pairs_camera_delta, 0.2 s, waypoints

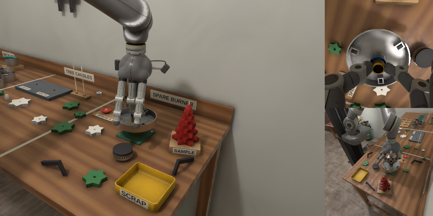R -87 -4 765, -5 90 43, -15 41 -90, 17, tips 0 -22 175, 30 106 172, 0 18 177, -30 106 172. Camera 1239, 5 -90 -43

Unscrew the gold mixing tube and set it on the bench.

position x=+1 y=-1 z=+0 rotation rx=+1.9 ry=-23.8 rz=-11.5 grip=-14 thumb thumb_x=+0 thumb_y=+33 thumb_z=-18 index index_x=+0 index_y=+3 index_z=-2 middle middle_x=+0 middle_y=-51 middle_z=-34 ring ring_x=+0 ring_y=+3 ring_z=-2
